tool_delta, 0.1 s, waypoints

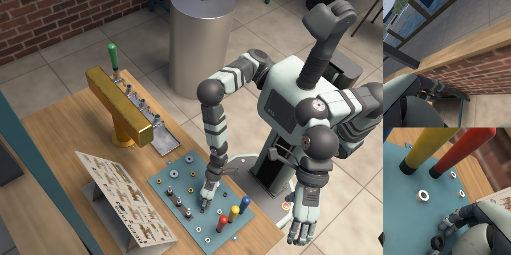R 151 1225 511, -1 100 1, -35 0 -94, 29, tips 13 19 104, 20 60 105, 5 60 105, -8 34 56. L 274 695 247, -1 100 0, 8 0 100, 81, tips 13 10 103, 18 -89 104, 3 -89 105, -11 -90 102. Base. Camera 1237, 5 81 58, 100 -7 0

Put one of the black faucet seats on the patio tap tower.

R499500501500500500489t500505500i500492500m500494500r500500500 L500499500500500500500 B500500500
